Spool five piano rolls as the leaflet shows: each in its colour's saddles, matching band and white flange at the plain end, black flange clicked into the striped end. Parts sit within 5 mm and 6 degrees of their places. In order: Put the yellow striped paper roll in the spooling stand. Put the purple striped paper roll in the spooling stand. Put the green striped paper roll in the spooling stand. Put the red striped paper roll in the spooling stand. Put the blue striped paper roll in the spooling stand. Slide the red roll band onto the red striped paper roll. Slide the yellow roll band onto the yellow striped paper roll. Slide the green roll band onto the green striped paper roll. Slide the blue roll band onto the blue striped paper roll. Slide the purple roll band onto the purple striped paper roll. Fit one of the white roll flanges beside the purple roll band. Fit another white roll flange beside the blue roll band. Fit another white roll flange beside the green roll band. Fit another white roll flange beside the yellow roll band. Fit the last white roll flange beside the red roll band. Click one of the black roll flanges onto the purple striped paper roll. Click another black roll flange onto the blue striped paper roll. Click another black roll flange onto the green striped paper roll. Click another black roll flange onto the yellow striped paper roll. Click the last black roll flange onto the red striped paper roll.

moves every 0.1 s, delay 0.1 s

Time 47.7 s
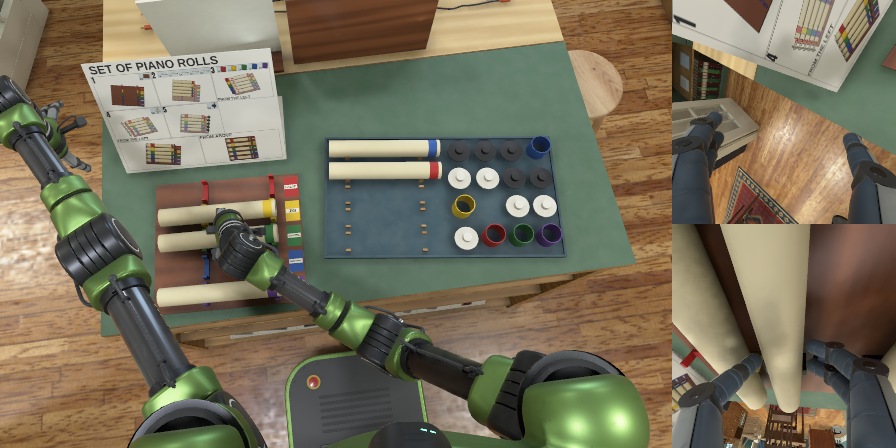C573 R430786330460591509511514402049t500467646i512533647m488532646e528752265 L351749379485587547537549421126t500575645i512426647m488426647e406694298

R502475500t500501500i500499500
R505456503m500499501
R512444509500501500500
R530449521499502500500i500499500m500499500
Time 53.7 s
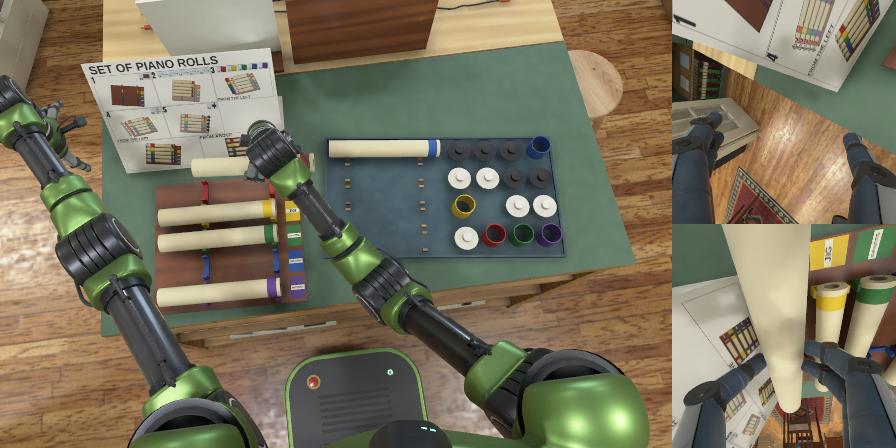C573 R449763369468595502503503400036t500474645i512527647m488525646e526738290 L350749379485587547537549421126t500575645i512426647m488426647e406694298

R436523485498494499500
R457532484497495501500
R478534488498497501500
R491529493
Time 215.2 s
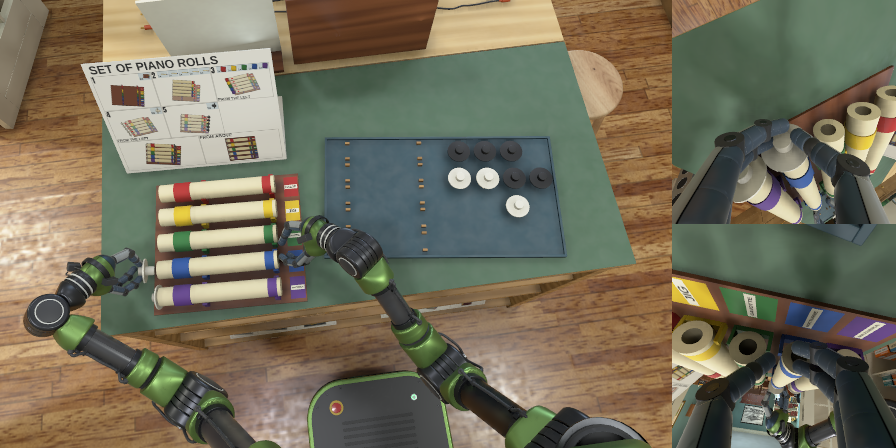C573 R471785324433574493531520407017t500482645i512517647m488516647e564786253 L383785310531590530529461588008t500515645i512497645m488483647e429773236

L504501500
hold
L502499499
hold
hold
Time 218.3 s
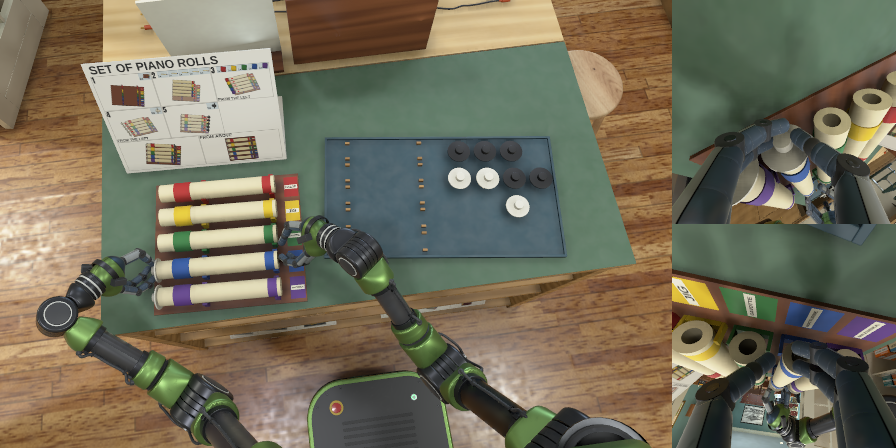C573 R471785324433574493531520407017t500482645i512517647m488516647e564786253 L390788311544584531523456587008t500515645i512497645m488483647e432775235

hold
Lt500495498m500508497
L502499499t500494498i500501500m500509497
R501499499m500501500 L501499499t500492497i500503499m500511496
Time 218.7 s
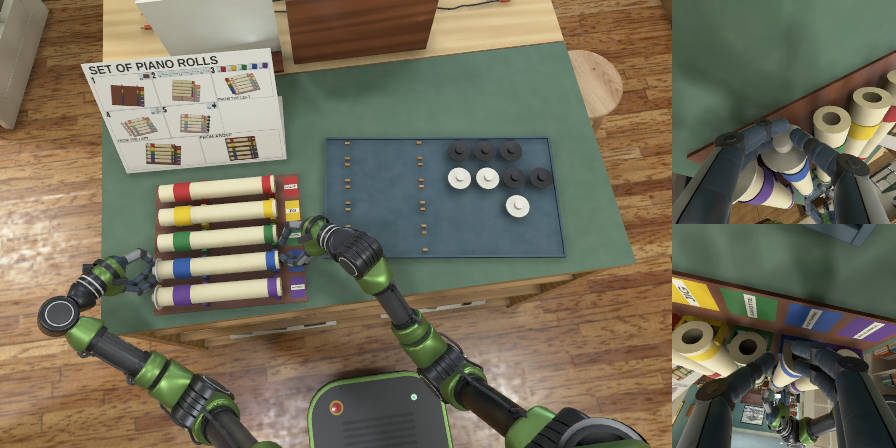C573 R471785324433574493531520407017t500482645i512517647m488516647e564786253 L390788311544584531522456587008t500515645i512497645m488483647e432776235

hold
Lt500492497i500503499m500512496
hold
Rm500499500
hold
Lt500495499m500508498
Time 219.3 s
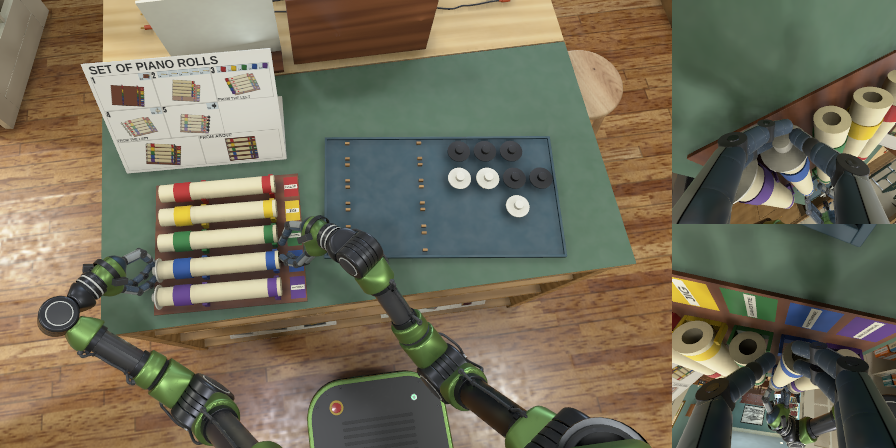C573 R471785324433574493531520407018t500482645i512517647m488517647e564786252 L390788311544584531523456587006t500514644i512501644m488483647e432776235

Lt500499500m500502500
Lt500501500i500499500m500499500
Lt500503499i500497500m500498499
Lt500504499i500495500m500497499
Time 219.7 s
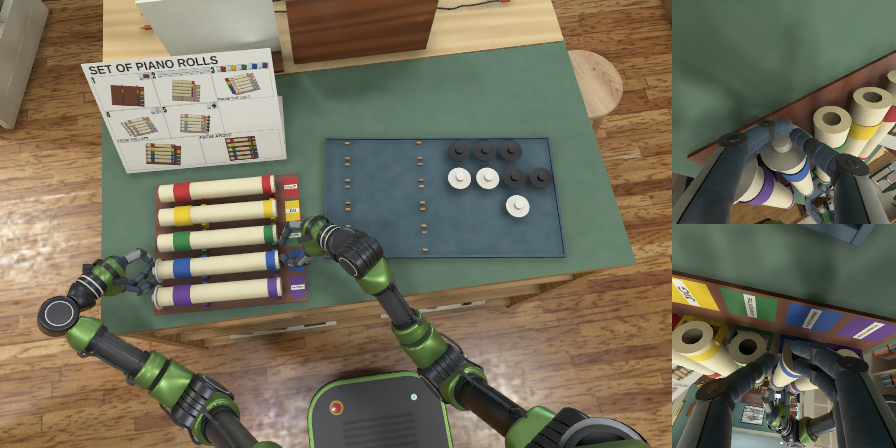C573 R471785324433574493531520407017t500482645i512517647m488516647e564786252 L390788311544584531523456587008t500515645i512500644m488481648e432776235

Lt500506500i500491501m500495499
Lt500509501i500483502m500494500
Lt500510502i500483503m500498500
Lt500510502i500487502m500501500
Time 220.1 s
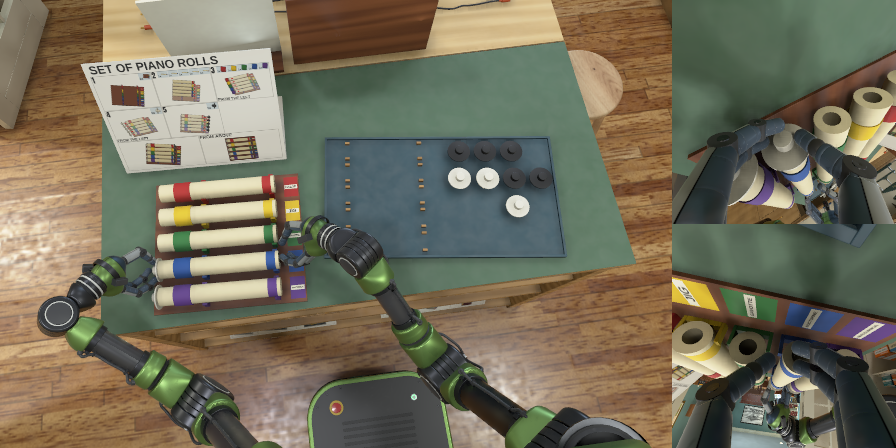C573 R471784324433574493531520407018t500482645i512517647m488517647e564786252 L390788311544584531523456587024t500522645i512486645m488476647e432776235

Lt500509501i500493501
R503498500 L500497499t500507501
R509493500 L494491499t500506501
R516483502 L490480499i500499500
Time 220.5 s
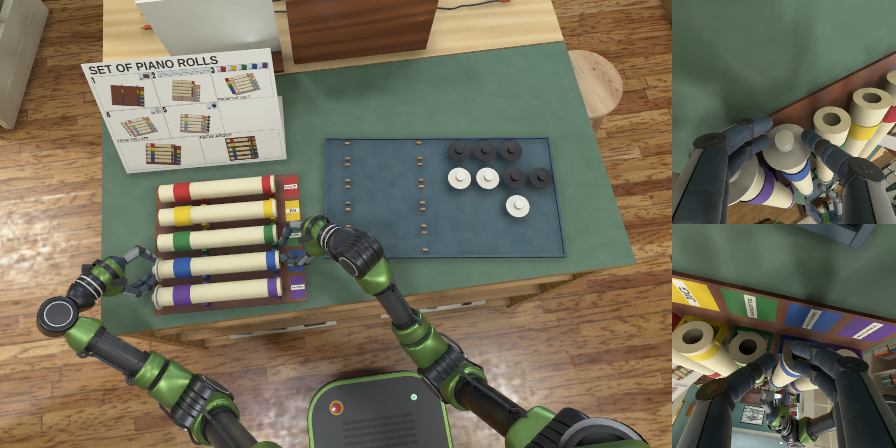C573 R471784324433574493531520407018t500482645i512517647m488517647e564786253 L390788311544584531522456587033t500529646i512479646m488478647e432776235

R523467507500502500500 L493462503500502500500t500496500
R531457516500505500500 L505451511500504501500t500493499
R544462529500509501500 L527455526500510501500t500493499
R556473540500512501500 L548467539500514502500
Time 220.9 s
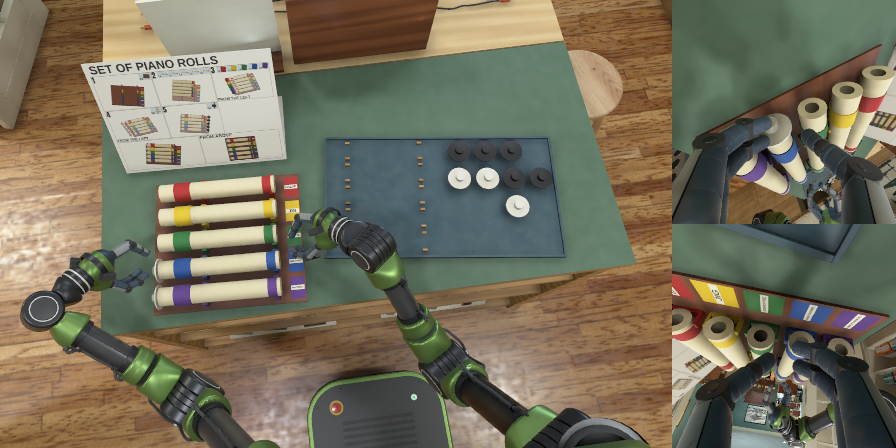C573 R481773328433574497527520406017t500482645i512517647m488516647e565785257 L390775314545585529526456586030t500525645i512478646m488478647e427770240

R565484546500514501500 L563478546501518502500t500498500
R570489547501515501500 L571483547501519502500
R572490545501516501500 L575486545502520502500
R574491542501517501500 L577488542502520502500
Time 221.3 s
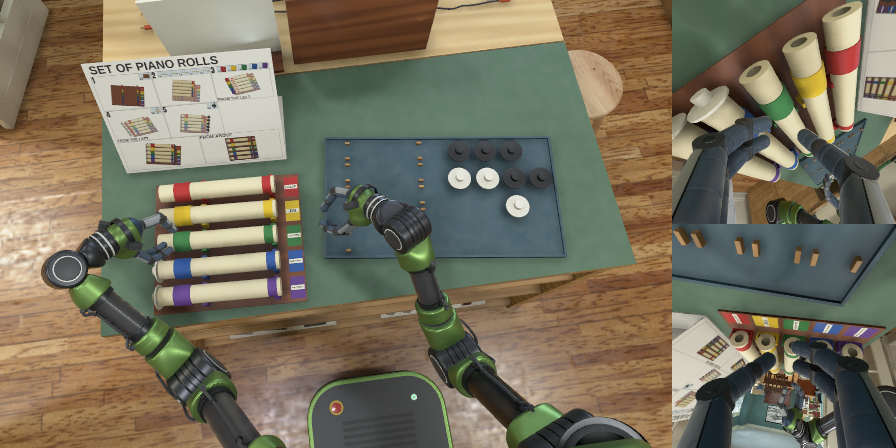C573 R499769342432573506513520403017t500482645i512517647m488516647e570785260 L408769327547585521542457580028t500523645i512478646m488478647e431768248

R575491540501517501500 L580489539503520502500
R577491538501517501500 L582490536503520502500
R578491535502517501500 L583492533504520503500
R580491533502517501500 L584493530505520503500
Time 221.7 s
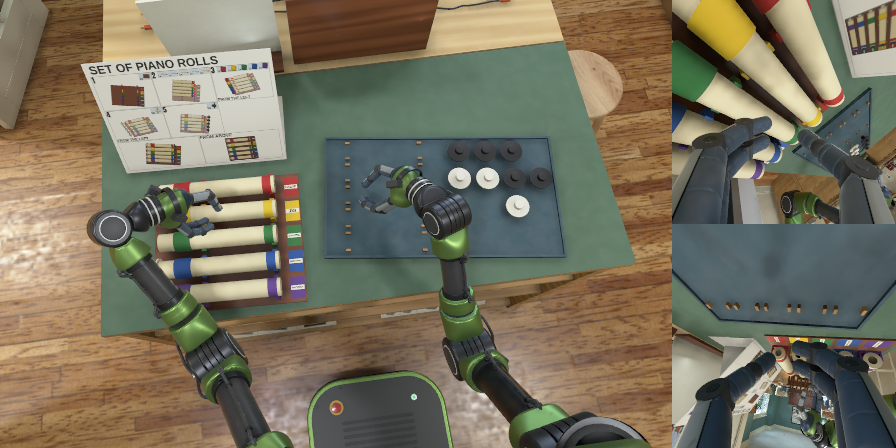C573 R525766357434572521493521403017t500482645i512517647m488516647e579785264 L436766341549586512561456566028t500523645i512478646m488478647e442766261

R581491530502516501500 L585494526506520503500
R581490527502516501500 L586494523507520502500
R582490525502516501500 L587495520507520502500
R582489523503517501500 L588496517508520503500
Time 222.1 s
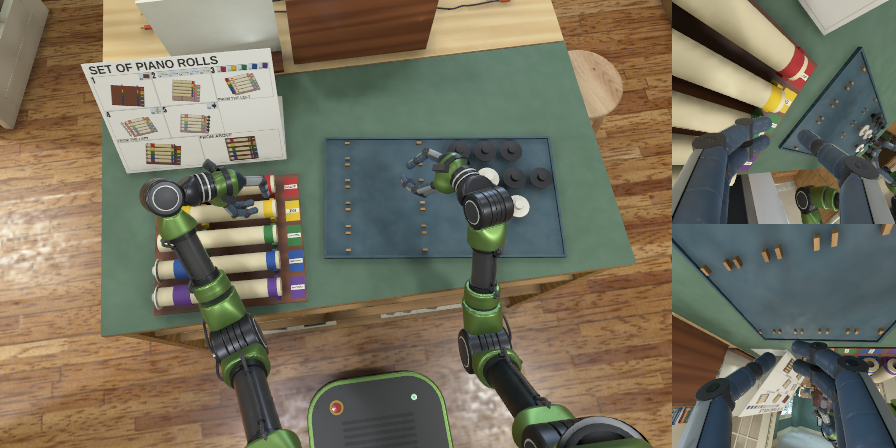C573 R548764366437571532478523405017t500482645i512517647m488516647e586785265 L459765348548587508574455550028t500523645i512478646m488478647e451766266

R583488521503517500500 L588498515509520503500
R583487519503517500500 L589498512510520503500
R583486517503516500500 L589499510512521503500
R583486515503516501500 L589500508513521503500
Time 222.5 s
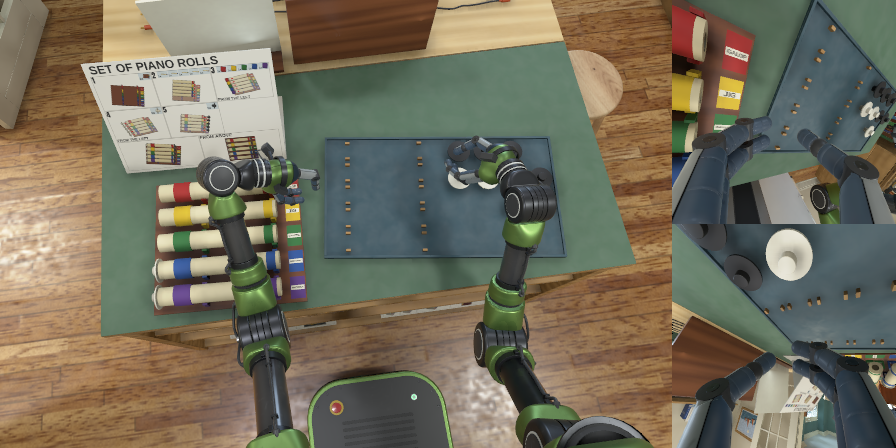C573 R577760374444569546459526413017t500482645i512517647m488516647e596783268 L491764354546589506585454524028t500523645i512478646m488478647e467765273

R583485514503516501500 L589500506515521504500
R583485512503517501500 L588500505516520504500
R583484511502517501500 L588500504518520504500
R580485509502516501500 L588500503520521504500
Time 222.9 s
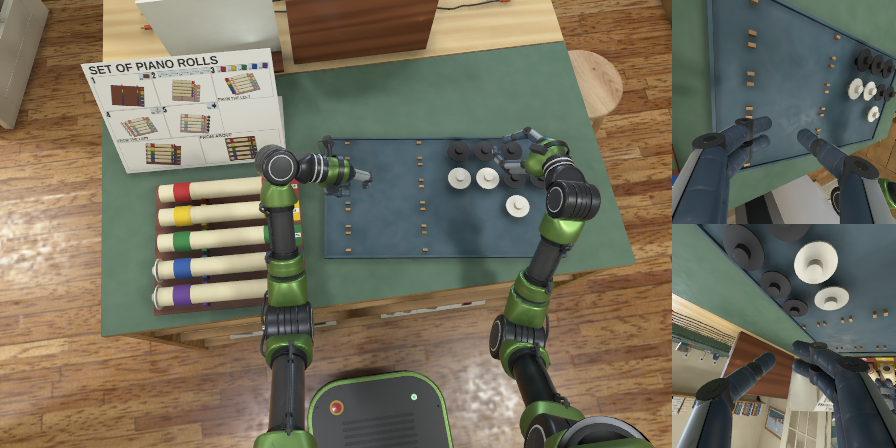C573 R601756378451567556445527421017t500482645i512517647m488516647e603781270 L515765356544589509590456500028t500523645i512478646m488478647e477765275

R572486507502514501500 L588501502522521504500
R561489504502512500500 L588500501523522504500
R546492502501509500500 L588500501525522504500
R531494501501507500500 L588499500528523504500
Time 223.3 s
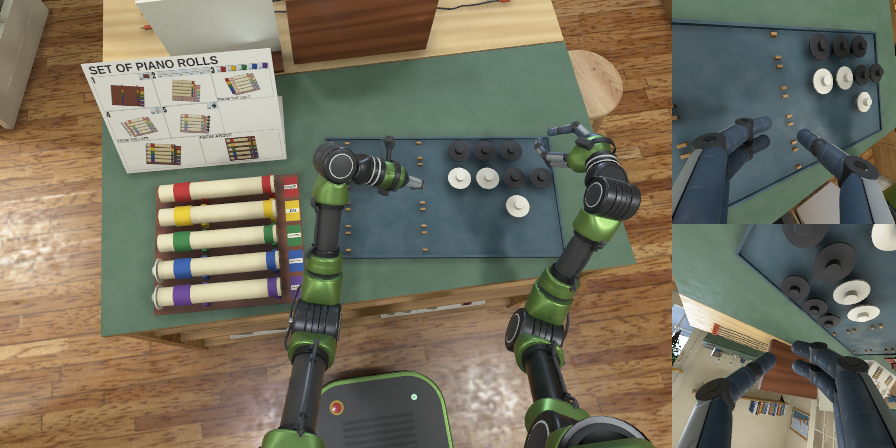C573 R624752381459565564434528430017t500482645i512517647m488516647e611778272 L544765358543588520588464469028t500523645i512478646m488478647e491763276

R517496500 L587499499530523503500
L587499498531524503500
L587500496532525502500
L587502494533526501500
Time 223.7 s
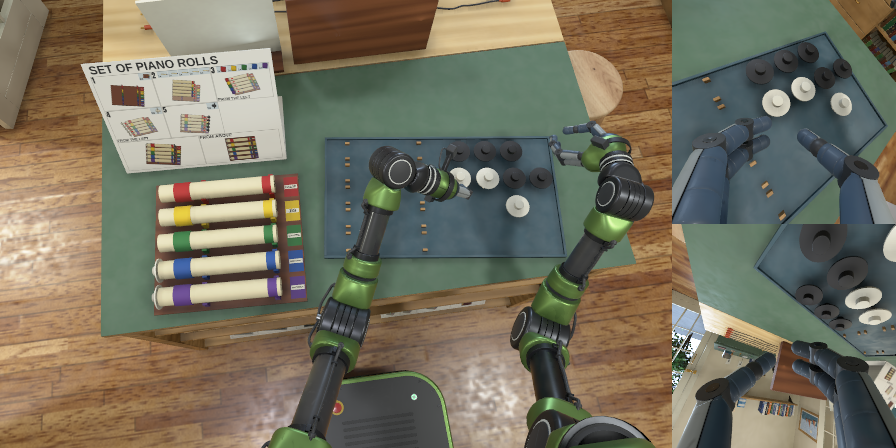C573 R630751381462565566431528433017t500482645i512517647m488516647e614777273 L572765359546581536577483439028t500523645i512478646m488478647e505761275

L586506490534527500500
L582509488534526498500
L573512485531525497500
L560514485527521497500
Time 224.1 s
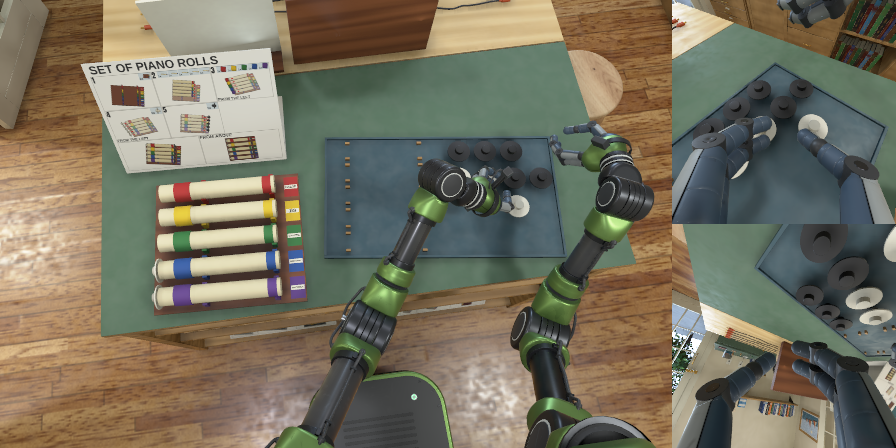C573 R630751381462565566431528434017t500482645i512517647m488516647e614777273 L599767357559565548556510418028t500523645i512478646m488478647e517758273

L544513487520516497500
L529510490514511497500
L515506493508507498500
hold
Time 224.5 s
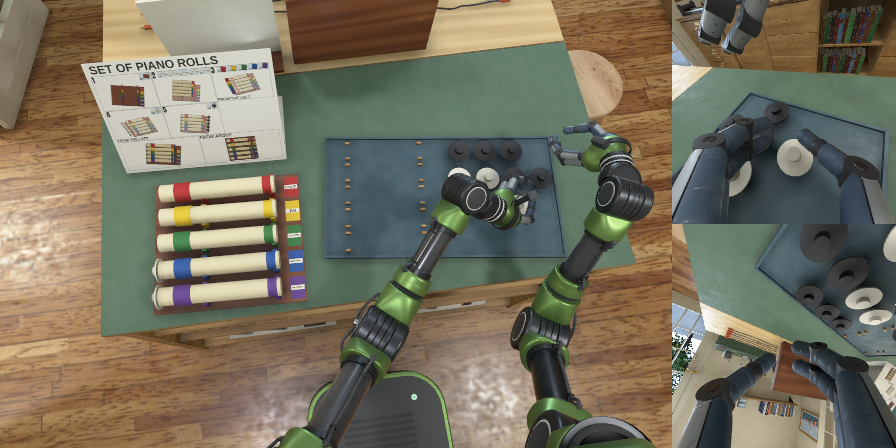C573 R630751381462565566431528434017t500482645i512517647m488516647e614777273 L614771353569553550542527413028t500523645i512478646m488478647e523757270

hold
L500499498
hold
hold
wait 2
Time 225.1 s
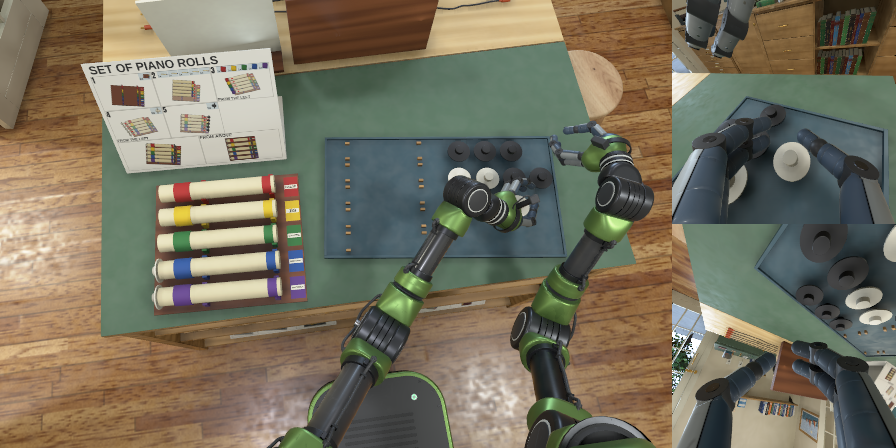C573 R630751381462565566431528434017t500482645i512517647m488516647e614777273 L615771353570551549540528413028t500523645i512478646m488478647e524758269

hold
hold
hold
R498498498 L498499499
R497498498 L497499499
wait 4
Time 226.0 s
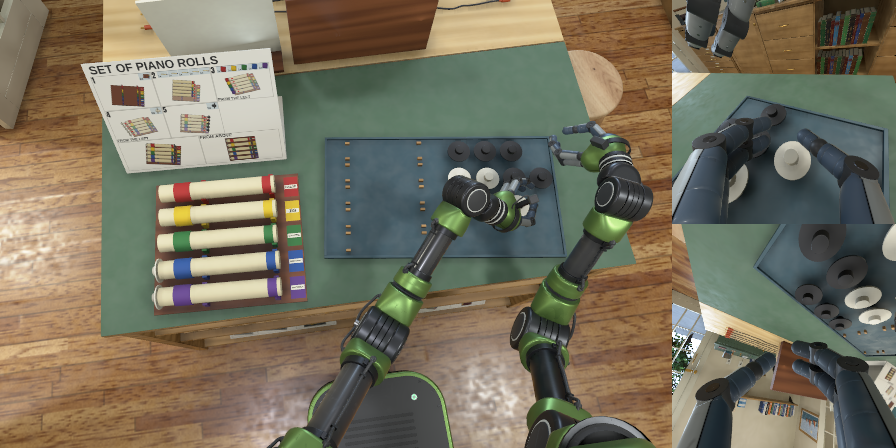C573 R629751381462565566431528434017t500482645i512517647m488516647e614777273 L615771353570551549540528413028t500523645i512478646m488478647e523758269

L499510498
L499521498
L499531498
L499534498
L499531498
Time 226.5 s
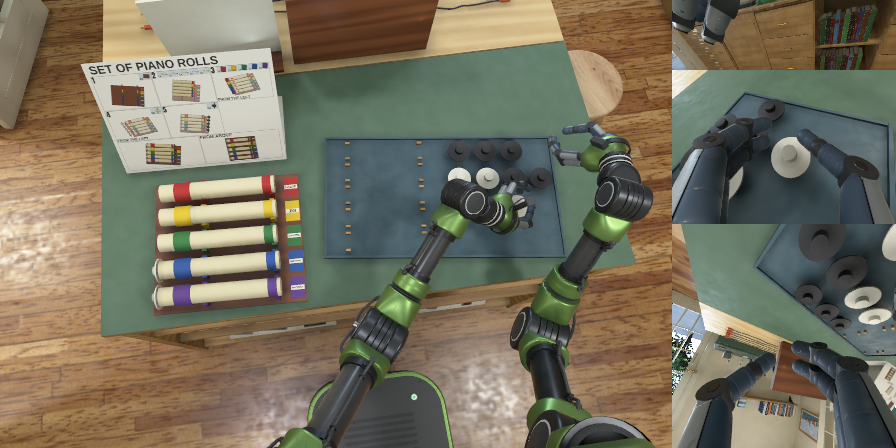C573 R629751381462565566431528434017t500482645i512517647m488516647e614777273 L615778353570551549540528413028t500523645i512478646m488478647e523760268

L499525498t500496500i500504500m500505500
L499515499t500495500m500506500
Li500504500
Lt500495500i500505500m500506500
